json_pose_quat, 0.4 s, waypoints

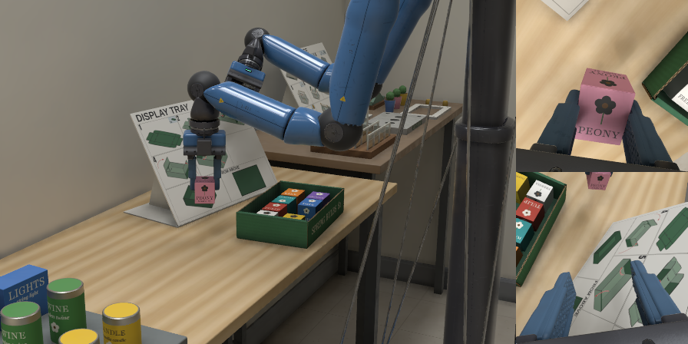R 531 -55 251, -2 71 -71, 83 40 38, 59. L 465 242 133, 1 1 -100, -89 -45 -1, 45. Base. Camera -356 1760 653, 40 -88 -27, -91 -41 0
{"right": {"position": [0.531, -0.055, 0.251], "rotation": [0.188, -0.433, -0.816, -0.334], "gripper": 0.059}, "left": {"position": [0.465, 0.242, 0.133], "rotation": [0.006, -0.852, 0.524, -0.003], "gripper": 0.045}, "base": [0.000, 0.000, 0.000]}

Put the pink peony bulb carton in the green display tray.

{"right": {"position": [0.607, -0.072, 0.310], "rotation": [0.296, -0.597, -0.681, -0.304]}, "left": {"position": [0.362, 0.168, 0.124], "rotation": [0.003, -0.782, 0.623, 0.000], "gripper": 0.037}}
